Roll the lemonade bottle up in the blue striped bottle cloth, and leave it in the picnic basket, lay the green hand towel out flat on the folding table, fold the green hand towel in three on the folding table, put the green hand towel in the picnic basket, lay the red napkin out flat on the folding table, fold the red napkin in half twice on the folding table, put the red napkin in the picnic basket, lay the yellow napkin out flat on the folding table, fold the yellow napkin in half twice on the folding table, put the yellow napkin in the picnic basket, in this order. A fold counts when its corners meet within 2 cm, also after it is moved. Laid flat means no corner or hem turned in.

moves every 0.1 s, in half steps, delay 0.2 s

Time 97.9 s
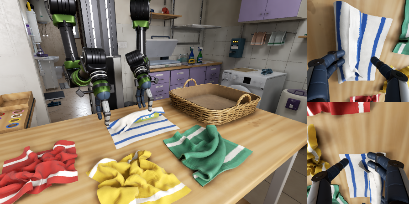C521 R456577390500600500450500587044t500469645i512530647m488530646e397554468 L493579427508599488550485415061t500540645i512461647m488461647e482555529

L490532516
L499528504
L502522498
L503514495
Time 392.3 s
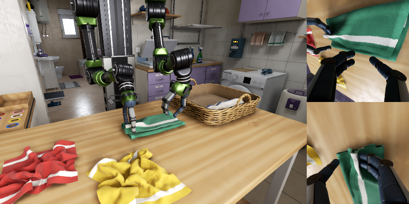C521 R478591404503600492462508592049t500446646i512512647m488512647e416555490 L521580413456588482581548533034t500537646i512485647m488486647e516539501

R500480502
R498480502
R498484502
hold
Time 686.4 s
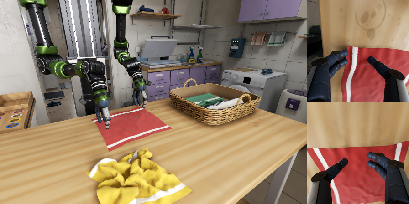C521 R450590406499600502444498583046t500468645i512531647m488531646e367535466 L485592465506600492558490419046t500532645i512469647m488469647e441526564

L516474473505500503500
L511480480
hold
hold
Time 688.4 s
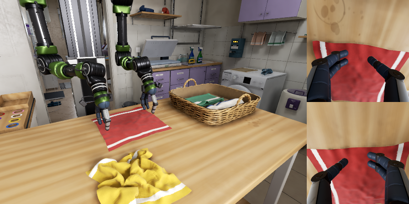C521 R450592406499600502444498583046t500468645i512531647m488531646e367535466 L499590444500600500558499418046t500532645i512469647m488469647e450535537

hold
hold
hold
hold
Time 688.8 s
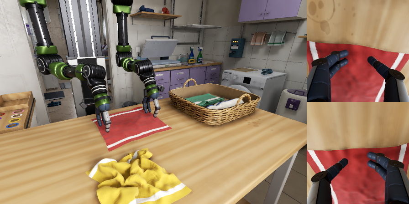C521 R450594406499600502444498583046t500468645i512531647m488531646e367535466 L501594441499600501558502418046t500532645i512469647m488469647e453535532

L498500502
R500502500 L498504500
R500506500 L498506500
R498508500 L500508500
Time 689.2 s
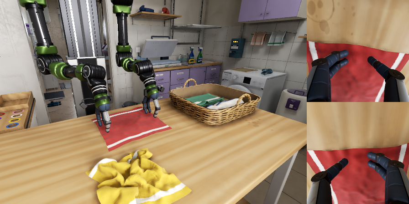C521 R450594406499600502444498583046t500468645i512531647m488531646e367535466 L501594441499600501558501418046t500532645i512469647m488469647e453535532

R498508502 L500508502
R498508502 L498508502
R498508502 L498508502
R498508502 L498508502
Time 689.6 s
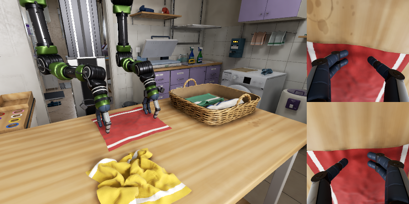C521 R450595406499600502444498583046t500468645i512531647m488531646e367535466 L501595440499600501558501418046t500532645i512469647m488469647e453535532

R498508500 L498508502
R498508500 L498508500
R498508500 L498508500
R498510502 L498508500
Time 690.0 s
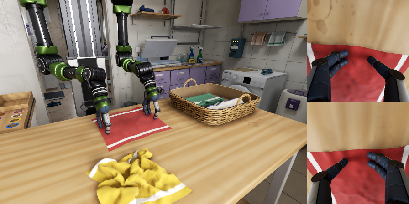C521 R450597406499600502444498583046t500468645i512531647m488531646e367535466 L501597441499600501558501418046t500532645i512469647m488469647e453535532

R498498502 L498498502
R498498502
hold
hold
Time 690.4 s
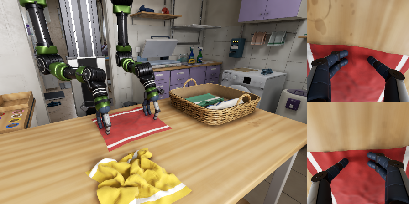C521 R450597406500600502444499583045t500468645i512531647m488531646e367535466 L501597441500600501558501418046t500532645i512469647m488469647e453535532

hold
hold
Lt500500501
R498502502 L500502500
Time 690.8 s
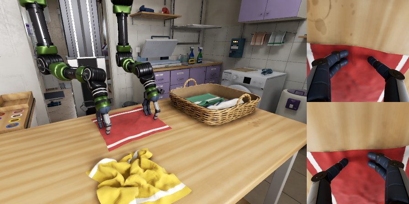C521 R450597406499600502444498583045t500468645i512531647m488531646e367535466 L501597441499600501558501418046t500532645i512469647m488469647e453535532

R498504500 L500504500
R498506500
L498506502t500501500
R498506502t500499501
hold
L498504502t500502500
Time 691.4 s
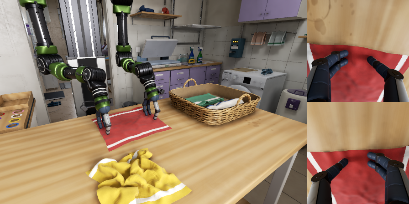C521 R450597406500600502444498583045t500468645i512531647m488531646e367535466 L501597441500600501558501418045t500531646i512469647m488469647e453535532

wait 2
Rt500505500i500495500m500495500 Lt500496500i500505500m500505500
hold
Rt500505500i500495500 L498506502t500495500i500505500m500505500
Rt500505500i500495500m500496500 Lt500495500i500505500m500505500
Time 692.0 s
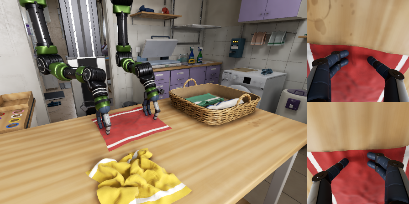C521 R450597406500600501444499583042t500470646i512529647m488529646e367535466 L501597441500600501558501418042t500531645i512471647m488471647e453535532

Rt500505500i500495500m500496500 Li500505500m500505500
Rt500505500i500495500m500496500 L497504505t500496500i500505500m500505500
Rt500505500i500495500m500496500 Lt500496500i500505500m500505500
Rt500505500i500495500m500496500 L498504502t500496500i500505500m500505500
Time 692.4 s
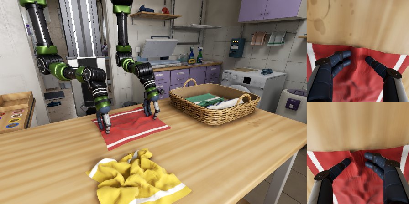C521 R450597406500600501444499583032t500474645i512523647m488524646e367535466 L501597440500600501558501418032t500526645i512476647m488477647e453535532

Rt500505500i500495500m500496500 Lt500496500i500505500m500505500
Rt500504500i500495500m500496500 Lt500496500i500505500m500505500
Rt500504500i500495500m500496500 Lt500496500i500505500m500505500
R496506503t500504500i500495500m500496500 Lt500496500i500505500m500505500
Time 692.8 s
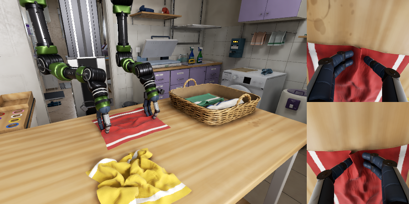C521 R450597406500600502444499583021t500480645i512518647m488519646e367535466 L501597440500600501558501418023t500522645i512482646m488482647e453535532

Ri500495500m500496500 Lt500496500i500505500m500505500
Rt500503500i500495500m500496500 L498506502i500505500m500505500
Rt500503500i500495500m500496500 Lt500497500i500504500m500505500
Rt500503501i500495500m500496500 L498504502t500497501i500504500m500505500
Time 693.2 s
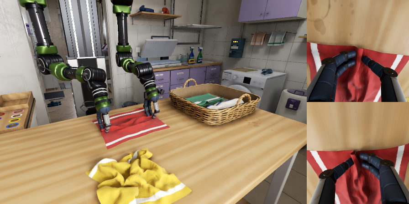C521 R450597406500600502444498583012t500484645i512512646m488515646e367535466 L501597440500600501558501418013t500517645i512487646m488488646e453535532

Rt500503501i500496500m500496500 Li500504500m500504500
R496506503t500503500i500496500m500496500 Lt500497500i500504500m500504500
Rt500504500i500496500m500496500 L497506505t500495500i500505500m500505500
Rt500504500i500496500m500496500 L497506505i500505500m500505500
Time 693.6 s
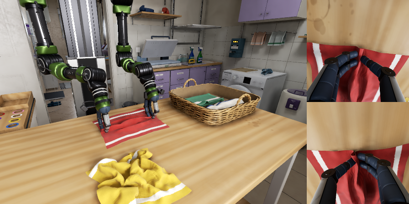C521 R450597406500600502444498583004t500488645i512507646m488510646e367535466 L501597440500600501558501418005t500514645i512492646m488493646e453535531

Ri500495500m500495500 Lt500496500i500505500m500505500
Rt500504500i500495500m500495500 Lt500501500i500506500m500505500
Rt500499500i500499500m500495500 L499506504t500494498i500505498m500505498
Rm500494500 L498506502t500482492i500513493m500514493
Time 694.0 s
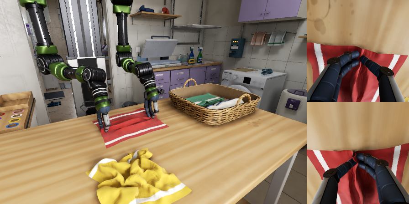C521 R450597406500600502444498583000t500490645i512504647m488507647e367535466 L501597440500600500558501418001t500513646i512495647m488496647e453535532

Rt500510496i500492496m500491496 Lt500471484i500520487m500521487
R498506500t500521489i500483491m500484491 Lt500472482i500521487m500522486
Rt500530482i500476486m500478486 Lt500473483m500521487
Lt500474484
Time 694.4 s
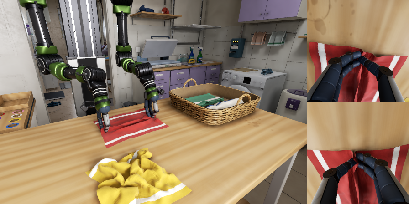C521 R450597406500600502444498583000t500490645i512503647m488504647e367535466 L501597441499600501558501418000t500509644i512499645m488499646e453535532

L498504502
hold
hold
R496506501 L499506504
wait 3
L498504502
hold
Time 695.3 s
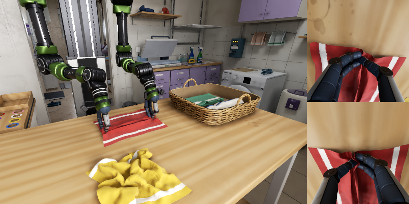C521 R450597406500600502444498583000t500492644i512503646m488503646e367535466 L501597440499600501558501418000t500508644i512499645m488500645e453535532

L498506502
hold
hold
hold
hold
hold
L499504504
hold
hold
L498506502
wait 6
L499504504
hold
hold
R498500502 L498498502
R498494502 L498492502
R498484502 L498482502502500500500
R496474501498500500500 L498472502
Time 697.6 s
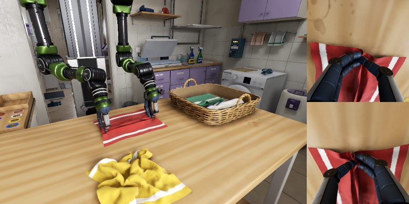C521 R450597406499600502444498583000t500492644i512503646m488503646e367535466 L501597441499600501558501418000t500508644i512499645m488500645e453535532

R496466503 L498464502i500519489
R496460503 L498460502
R498452502 L498452500
R500446500 L498446500
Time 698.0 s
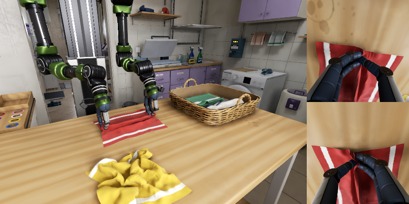C521 R450593406499600502444498583000t500493644i512502646m488503646e367535466 L501593441499600502558502418000t500508644i512500645m488500645e453535532

R500438500498500500500 L500438500
R498434500 L500434502
R498432502498500498500 L500432502498500498500
R500430502498498498500 L498430502
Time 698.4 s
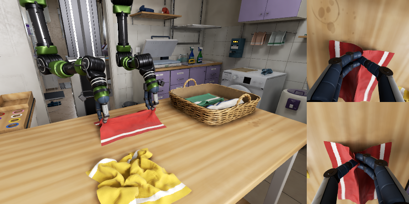C521 R450585406499600501444499583000t500493644i512502646m488503646e367535466 L501585440499600501558502418000t500508644i512500645m488500645e453535532

R502430500 L500428502498498498500
R506428497498496498500 L503426504498496498500
R512428496498494498500 L507428503498494498500
R517430493497494496500 L509430505497492496500
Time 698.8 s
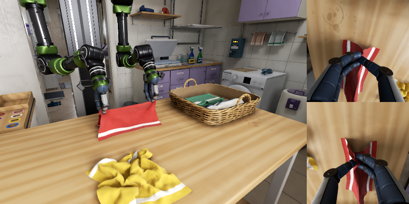C521 R450574406500600500444500583000t500493644i512502646m488503646e368535466 L501574441500600500558500418000t500508644i512500645m488500645e453535531

R521438492495492497500 L511438506497492496500
R525448492495490497500 L512448510497490496500
R531458493498488498500 L516458513498486498500
R539466493498484498500 L519466517498482498500
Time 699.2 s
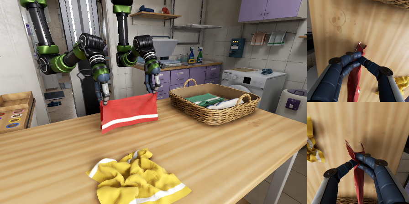C521 R453564405502600498441503581000t500493644i512502646m488503646e371535464 L503563441502600499561498421000t500508644i512500645m488500645e454535529

R550472494498484498500 L525472518498480498500
R558476494498482498500 L530476523498480498500
R568478495498482498500 L537478526497480496500
R576480495497482496500 L540482532497480496500
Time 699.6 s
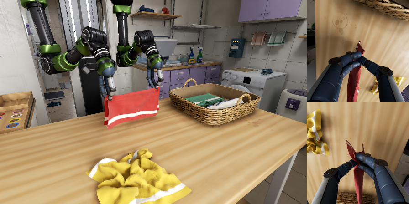C521 R460558404503600497434504575000t500493644i512502646m488503646e376534461 L506558443503600497568496427000t500508644i512499645m488500645e454535528

R585486496497482496500 L544486535499480496500
R585490496499482496500 L545490537500480498500
R564494497 L533492527500486498500
L519496517
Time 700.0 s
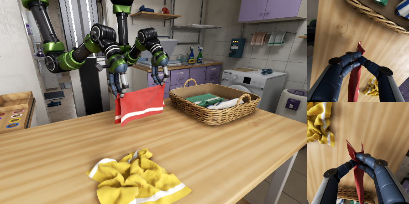C521 R472556403504600496427506568000t500493644i512502646m488503646e384531457 L513555448505600497576494435000t500508644i512499645m488500645e454535528

hold
hold
hold
hold
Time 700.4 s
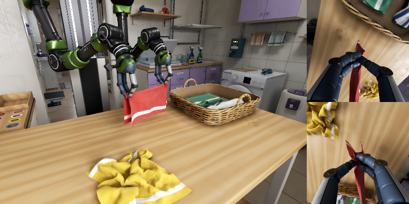C521 R479555402505600496425506565000t500493644i512502646m488503646e390529454 L516555451505600497579494438000t500508643i512499645m488500645e454535528

R498498500
hold
hold
L498498500
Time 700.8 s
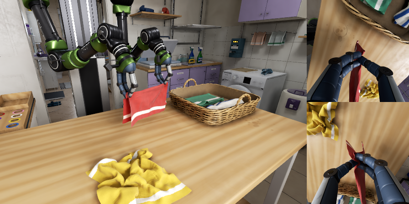C521 R479555402505600496425506565000t500493644i512502646m488503646e390529454 L516555451505600497579494438000t500508643i512499645m488500645e454535528

hold
hold
hold
hold
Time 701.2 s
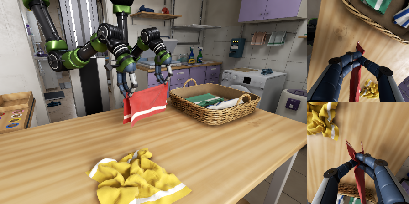C521 R479555402505600496425506565000t500493644i512502646m488503646e390529454 L516555451505600497579494438000t500508643i512499645m488500645e454535528

hold
hold
R535506492497496496500 L519504503497494496500
R574512484497494492500 L537512506495488493500
R602518479496492488500 L550518510494482489500
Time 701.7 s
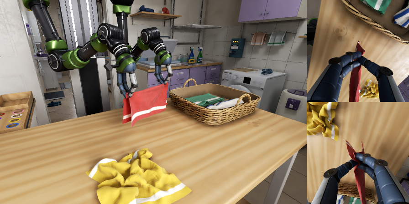C521 R479555402505600496425506565000t500493644i512502646m488503646e390529454 L516555451505600497579494438000t500508643i512499645m488500645e454535528

R606520480496492487500 L552520510494480489500
R596520482494492487500 L546520511494480487500
R585520486494492487500 L538520510494480487500
R571520488493492485500 L528520512494480487500
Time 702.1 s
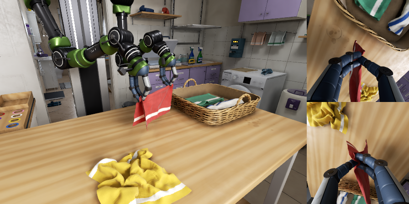C521 R494558399511599495423512562000t500493644i512502646m488503646e398526451 L524558452511599494583488446000t500508643i512499645m488500645e454535528

R557520491495492485500 L522520511494480487500
R545520492495492485500 L516522510494480487500
R534522494496494487500t500526484 L512522508494480487500
R520522497496494487500 L505522505492482487500
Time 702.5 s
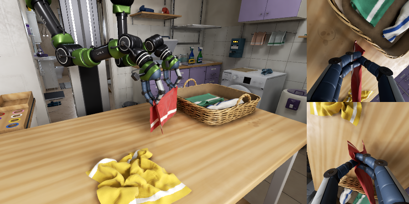C521 R506562397518598492421519558000t500493644i512502646m488503646e404522449 L530561453518598493588481456000t500508643i512499645m488500645e453535529

R508522499496494487500 L499522506494484487500
R492524503496496488500 L487524508494490489500
R479524508496498488500 L477524510496494490500
R467524511496498490500 L466524514496498490500
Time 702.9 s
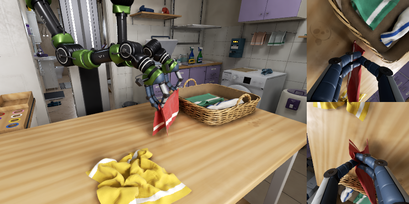C521 R510565396525596491421526555000t500493644i512502646m488503646e404522449 L531565454525596491590473465000t500508643i512499645m488500645e451535532

R460522515496500490500 L458524515496498490500
R456522515497500492500 L456520515497500492500
R456518515 L456518515497500494500
R456514515 L458514517
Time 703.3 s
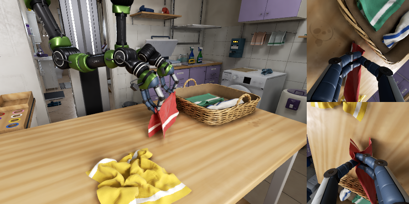C521 R505569398530595489422531554000t500493644i512502646m488503646e398525451 L526569456530595490589468467000t500508643i512499645m488500645e447534538

R458512515500500498500 L458510517
R458510515 L458508515
R456508515 L458508517
R456506515 L456508515
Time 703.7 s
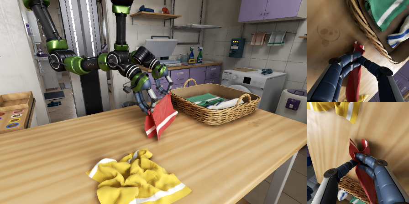C521 R499572400532594489422533554000t500493644i512502646m488503646e391529455 L520571458532594489588466468000t500508643i512499645m488500645e445533545

R456508515500502500500 L456508517
R456508515 L458508517
R458510515 L460510517
R458516515 L460514515
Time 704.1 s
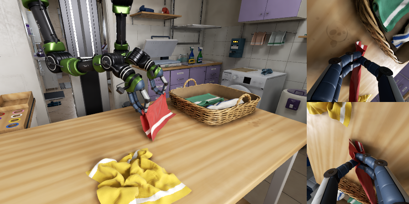C521 R493573403532594489423533554000t500493644i512502646m488503646e385531458 L513573460532594489588466468000t500508643i512499645m488500645e444531550

R460518513 L460518515
R460522513 L460524515
R462524514 L462526514
R462528514 L462528516
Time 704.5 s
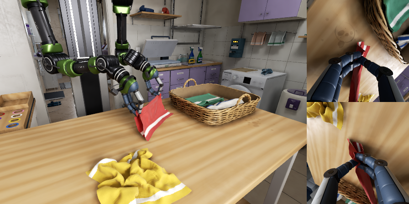C521 R486576405532594489423533555000t500493644i512502646m488503646e379533460 L507575462532594489588466468000t500508643i512499645m488500645e445530555

R462528514 L462528516
R464528514500502500500 L462530516
R464530514 L464530514
R464532514 L464532514
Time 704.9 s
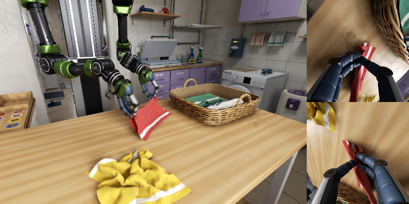C521 R480580407532594488423533555000t500493644i512502646m488503646e373534463 L501580465532594489588466468000t500508643i512499645m488500645e447528560

R463534512 L466532514
R465532512 L466532514
R467534511 L468532513
R469532511 L470532513
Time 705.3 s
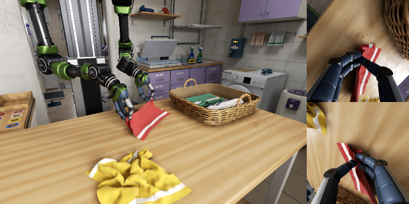C521 R475585409532594488423533555000t500493644i512502646m488503646e368535466 L496585467532594489588466468000t500508643i512499645m488500645e450527563

R473530510 L473530510
R477528508 L477528510
R479526508 L481528509
R481526507 L483526507
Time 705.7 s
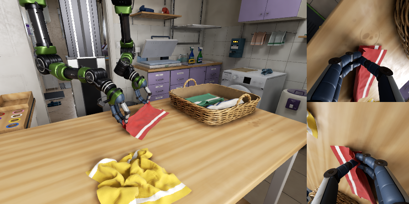C521 R471590411532594488423533555000t500493644i512502646m488503646e364535468 L492590468532594489588466468000t500508643i512499645m488500645e454527565

R485524507 L485524507
R488516504 L489516506
hold
hold
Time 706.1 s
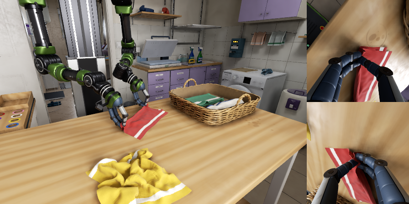C521 R468595412532594488423533555000t500493644i512502646m488503646e362535469 L489594469532594489588466468000t500508643i512499645m488500645e456527565

R498500500
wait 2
R498498500t500522486i500481489m500482489 Lt500478487i500516490m500516490
R496498501t500508495i500496496m500497496 L496498503t500493496i500501497m500501497
R494498503t500490501i500514500m500514500 L494498503t500510501i500484501m500484501
R494498503t500483502i500516500m500517501 Lt500517503i500479502m500480502
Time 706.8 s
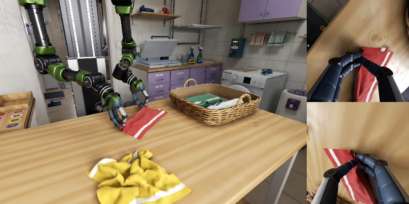C521 R468595412532594488423533555000t500493644i512502646m488503646e362535469 L489595469532594489588466468000t500508643i512499645m488500645e457527565

R494498503t500480503i500521501m500520502 L494498501t500519503i500478502m500477501
R494498503t500488502i500513501m500512501 L494498501t500511502i500488501m500487501
R494498503t500496500i500506500m500505500 L494496501t500503500m500494500
R494498503i500501500 L494496503
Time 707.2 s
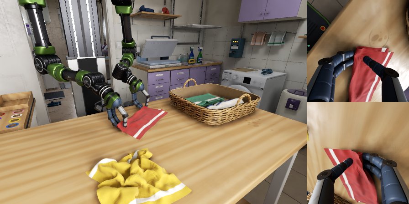C521 R467595412532594488423533555026t500477645i512520646m488521647e361536469 L488595470532594489588466468027t500523645i512479647m488479646e458527565

L494498503i500501500
hold
hold
R498498500
